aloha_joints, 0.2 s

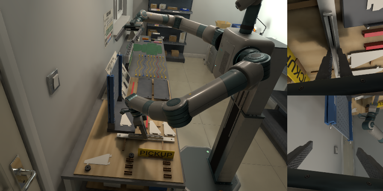R joints 93 59 -84 93 -50 47 145, 713 -222 500, 38 80 -47, -87 48 13, 126. L joints 69 31 -98 84 90 -81 -127, 537 183 41, -34 1 -94, -2 -100 0, 16. Torso joints 779. Base. Camera 587 1045 861, -2 -85 -53, -100 -2 7
[1.205, 0.533, -1.717, 1.468, 1.562, -1.421, -2.221, 0.13, 1.629, 1.029, -1.468, 1.629, -0.875, 0.812, 2.533, 0.99, 0.779, 0.000, 0.000, 0.000]

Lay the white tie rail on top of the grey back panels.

[1.235, 0.549, -1.703, 1.511, 1.582, -1.453, -2.198, 0.00, 1.630, 1.030, -1.468, 1.631, -0.875, 0.811, 2.533, 0.99, 0.779, 0.000, 0.000, 0.000]
